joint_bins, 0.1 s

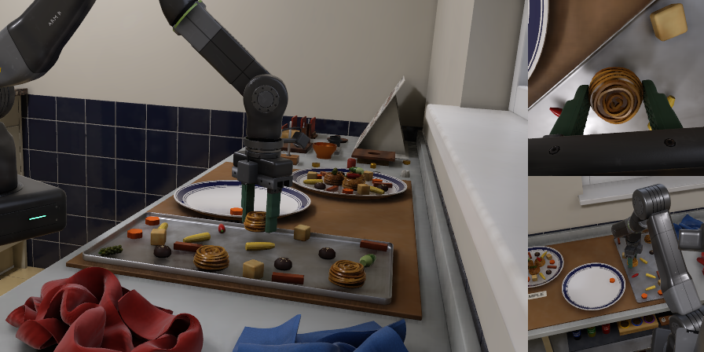R joints -37 52 80 0 49 -44, 537 276 43, 0 0 -100, 99 -17 0, 52. Torso joints 476. Base. Camera 1138 -518 356, -59 78 -22, 79 61 6

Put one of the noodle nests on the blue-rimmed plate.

120 123 131 128 130 136 113 128 128 128 128
